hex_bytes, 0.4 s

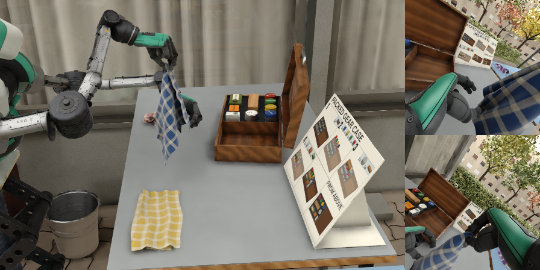R -114 508 1449, 38 93 3, 92 -38 7, 0, tips 15 33 125, 24 47 125, 6 47 126, -10 43 56, -22 42 51. L -84 730 1506, -12 41 -90, -99 -8 9, 40, tips 15 -19 124, 24 -74 126, 7 -74 125, -10 -40 66, -22 -39 59. Base. Camera 1702, -1 46 89, 100 3 0

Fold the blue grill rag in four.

7F985B81D8048AB64BFFF80080080080080080080080080080080080080080080080080080080080080095A800800800800800800800800800800800800800800800800800800
